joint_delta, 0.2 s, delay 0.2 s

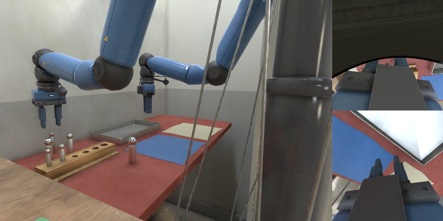R joints -26 19 88 0 -106 -44, 501 -15 932, 0 0 -100, 94 -35 0, 29. L joints 20 17 87 2 -97 -13, 539 376 916, 12 1 -99, 12 -99 0, 37. Torso joints 770. Base. Camera -253 458 1082, 78 -60 -17, -61 -79 1

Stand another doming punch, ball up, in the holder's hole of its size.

R500501499500500500500 L501510483501514513500 B500500500
